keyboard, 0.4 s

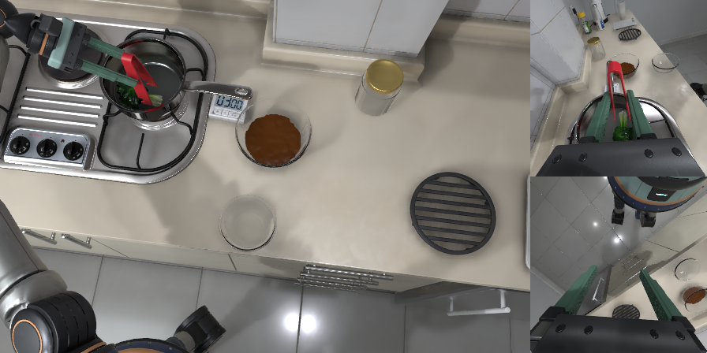R 116 691 -107, 0 100 0, -62 0 79, 80. L -242 766 450, 84 54 -11, -20 11 -97, 29. Camera 976, 0 95 31, 100 0 0

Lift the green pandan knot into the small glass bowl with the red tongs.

L> f27 w4 x1
